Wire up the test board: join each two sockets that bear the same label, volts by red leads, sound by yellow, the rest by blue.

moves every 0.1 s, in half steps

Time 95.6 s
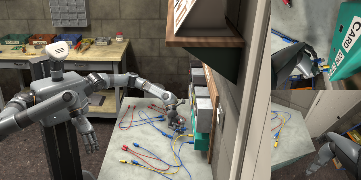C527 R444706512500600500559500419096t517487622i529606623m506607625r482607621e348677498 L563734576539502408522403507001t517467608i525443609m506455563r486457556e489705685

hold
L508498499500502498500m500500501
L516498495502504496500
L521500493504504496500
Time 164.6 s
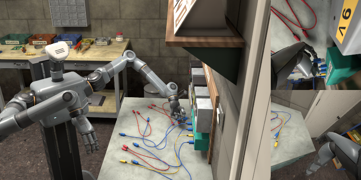C527 R444706512500600500559500419096t517487622i529606623m506607625r482607621e348677498 L569734604539505408524403505001t515467608i525444610m506455563r486457556e485667686

L512500497
L510498501
L508500501
L506500498
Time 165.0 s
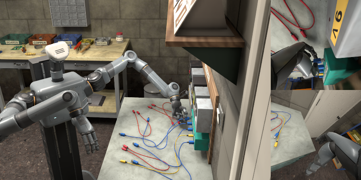C527 R444706512500600500559500419096t517487622i529606623m506607625r482607621e348677498 L572734603540505409525403505001t515467608i525444610m506455563r486457556e487667684

L506500498
hold
hold
L506498504500496500500
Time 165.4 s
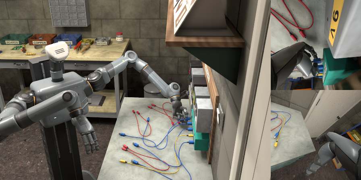C527 R444706512500600500559500419096t517487622i529606623m506607625r482607621e348677498 L572734603540505409525403505001t515467608i525444610m506455563r486457556e487667684

L509498509500494500500
L512500507500492500500i499512493m500500501r500500501
L514500503500492500500t503487494i499514491
L516500501500494500500t504485493i499516490
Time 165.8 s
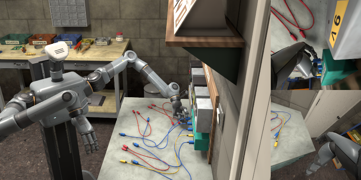C527 R443706512500600500559500419096t517487622i529606623m506607625r482607621e348677498 L573734604544506411525403507001t515466607i525444610m506455563r486457556e487667684

L518498501500494500500t505483492i499518488
L518498501t506481490i499519486
L522498502t506479489i498521484
L524498502e511490485
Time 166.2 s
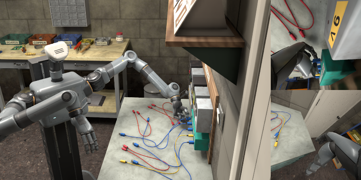C527 R443706512500600500559500419096t517487622i529606623m506607625r482607621e348677498 L574734603546506411526404507000t514466607i525443610m506455563r486457557e488667683

L526500502e511492487
L522500500
hold
hold
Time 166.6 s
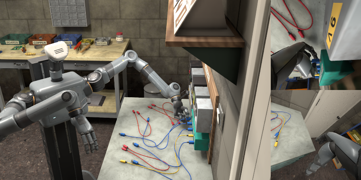C527 R443705512500600500559500419096t517487622i529606623m506607625r482607621e348677498 L575734604546506411526404507000t511465606i525443610m506455563r486457557e489666682

hold
L522496504
L524496506
L526494506
L525494508
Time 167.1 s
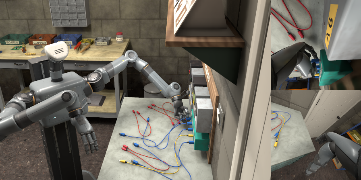C527 R443706512500600500559500419096t517487622i529606623m506607625r482607621e348677498 L576734604546506411526404507000t511464606i525443611m506455563r486457557e489666682

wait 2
L524496504
L526498504
L526498502
hold
L528498504
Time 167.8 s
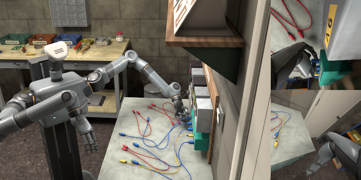C527 R443705512500600500559500419096t517487622i529606623m506607625r482607621e348677498 L576734604546506411526404507000t510464606i525443611m506455563r486457557e489666682

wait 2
L526498502
L526500498
hold
L524500496
hold
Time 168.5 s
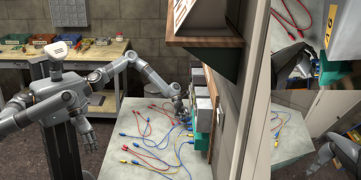C527 R443705512500600500559500420096t517487622i529606623m506607625r482607621e348677498 L576734604546506412526404507000t510464606i525443610m506455563r486457557e489666682

hold
L526500496
R506502498 L528500496
L530500496
hold
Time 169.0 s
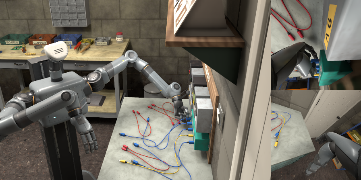C527 R443705513500600500559500420096t517487622i529606623m506607625r482607621e348677498 L576734604546506411526404507000t509464606i525443610m506455563r486456557e489666682

L530500496
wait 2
R510504499 L518498499t510482491
L506498498500500498500t508487494i499516489m500501502r500502502
R508502499 L502498498t506497499i500504495m500500506r500501505
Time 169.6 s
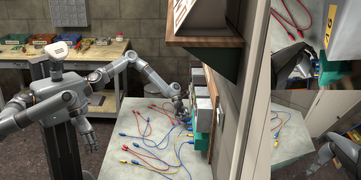C527 R443706512500600500559500419096t517487622i529606623m506607625r482607621e348677498 L576734604546506412525404507000t510464606i525443611m506455564r486457557e489666682

L498498498t504504501i501496498m500502508r500502508
L494498498502500498500t504506502i500494499m500501508
L488500497502500494500t505507502m500500506r500501507
L484500499505502492500t505504501i500497500r500501506
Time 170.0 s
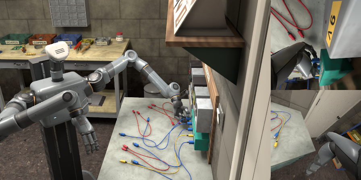C527 R444706512500600500559500419096t517487622i529606623m506607625r482607621e348677498 L575733603546506412524403506004t514468607i525438609m506457572r487459565e487665684

L484498499505500492500t503501500i500499500m500499502
L482500499505500492500i500501500
L482500499505500492500i500501500m500500501r500500499
L484500499503500492500r500500497
